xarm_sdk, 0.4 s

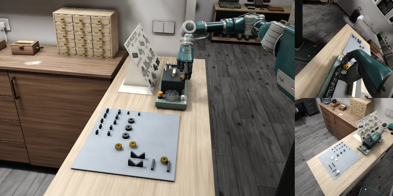R 326 -418 138, 1 1 -100, 24 97 1, 35, tips 15 23 124, 24 70 125, 7 75 126, -10 39 65, -21 39 59. Base. Camera 672 781 695, -11 -87 -49, -99 12 2
arm.set_servo_cartesian([326.0, -417.9, 138.0, 179.3, 0.6, 166.0])
arm.set_gripper_position(312)
arm.move_thumb(15.3, 22.6, 124.4)
arm.move_index(23.6, 70.2, 125.1)
arm.move_middle(7.4, 75.4, 125.8)
arm.move_ring(-10.0, 39.3, 64.7)
arm.move_little(-21.3, 38.7, 58.9)
base.move(0.0, 0.0, 0.0)

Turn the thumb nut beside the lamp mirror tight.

arm.set_servo_cartesian([371.3, -408.9, 137.3, 179.5, 0.8, 165.7])
arm.set_gripper_position(283)
arm.move_thumb(15.6, 22.4, 124.4)
arm.move_index(23.3, 69.3, 124.9)
arm.move_middle(5.7, 68.3, 124.5)
arm.move_ring(-10.0, 39.8, 65.5)
arm.move_little(-21.2, 38.6, 58.9)
base.move(0.1, 0.0, 0.0)
